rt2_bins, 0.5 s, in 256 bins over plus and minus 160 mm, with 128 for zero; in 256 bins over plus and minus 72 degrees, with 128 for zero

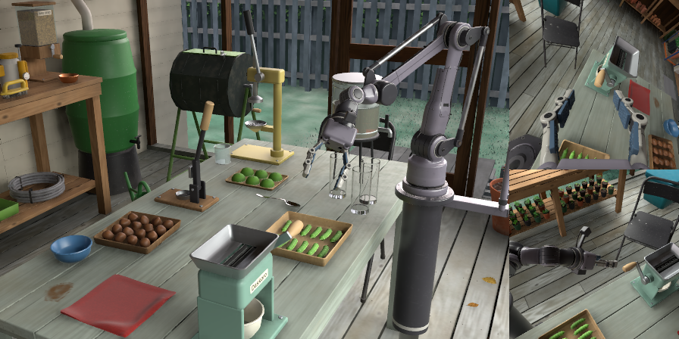R 440 -159 1067, 76 -1 -65, 30 -88 37, 68. Camera 1618 278 1559, -83 -43 -35, -46 89 -1

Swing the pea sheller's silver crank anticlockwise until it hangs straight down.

0 157 106 102 164 132 99 92
